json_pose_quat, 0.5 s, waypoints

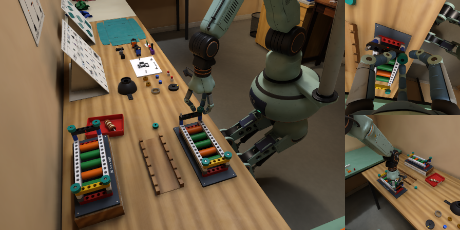R 374 140 104, 0 0 -100, -99 13 0, 33, tips 0 -25 146, 22 12 146, -21 12 147. Base. Camera 647 838 683, -17 -75 -64, -97 25 -3
{"arm": {"position": [0.374, 0.140, 0.104], "rotation": [0.001, 0.661, -0.751, 0.000], "gripper": 0.033, "thumb": [0.000, -0.025, 0.146], "index": [0.022, 0.012, 0.146], "middle": [-0.021, 0.012, 0.147]}, "base": [0.000, 0.000, 0.000]}

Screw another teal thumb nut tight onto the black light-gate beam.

{"arm": {"position": [0.374, 0.140, 0.105], "rotation": [0.001, 0.764, -0.645, 0.000]}}
